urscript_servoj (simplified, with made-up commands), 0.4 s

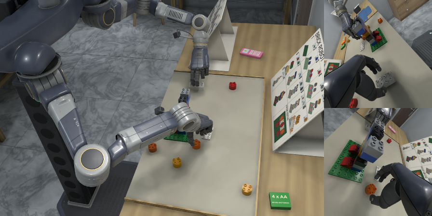R joints 39 68 -92 84 89 -54 -35, 496 -57 58, 0 0 -100, 27 96 0, 43, tips 15 18 124, 24 76 125, 6 76 125, -10 40 66, -21 39 59. L joints 71 73 -97 83 111 -71 -80, 438 281 57, 0 0 -100, -8 100 0, 43, tips 15 -17 124, 24 -76 125, 6 -76 125, -10 -40 66, -22 -39 59. Torso joints 549. Base. Camera 667 -897 976, -24 71 -67, 97 24 -9
right: servoj([0.6821, 1.1902, -1.6051, 1.4730, 1.5505, -0.9427, -0.6141])
right: rq_move(140)
right: set_thumb([0.015, 0.018, 0.124])
right: set_index([0.024, 0.076, 0.125])
right: set_middle([0.006, 0.076, 0.125])
right: set_ring([-0.010, 0.040, 0.066])
right: set_little([-0.021, 0.039, 0.059])
left: servoj([1.2316, 1.2796, -1.6935, 1.4450, 1.9381, -1.2443, -1.3962])
left: rq_move(140)
left: set_thumb([0.015, -0.017, 0.124])
left: set_index([0.024, -0.076, 0.125])
left: set_middle([0.006, -0.076, 0.125])
left: set_ring([-0.010, -0.040, 0.066])
left: set_little([-0.022, -0.039, 0.059])
set_torso([0.549])
set_base([0.000, 0.000, 0.0000])

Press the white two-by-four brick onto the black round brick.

right: set_thumb([0.015, 0.017, 0.124])
right: set_ring([-0.010, 0.040, 0.065])
right: set_little([-0.021, 0.040, 0.059])
left: servoj([1.2226, 1.2279, -1.7161, 1.4047, 1.9023, -1.2220, -1.4321])
left: set_thumb([0.015, -0.018, 0.124])
left: set_middle([0.006, -0.077, 0.125])
left: set_ring([-0.010, -0.041, 0.066])
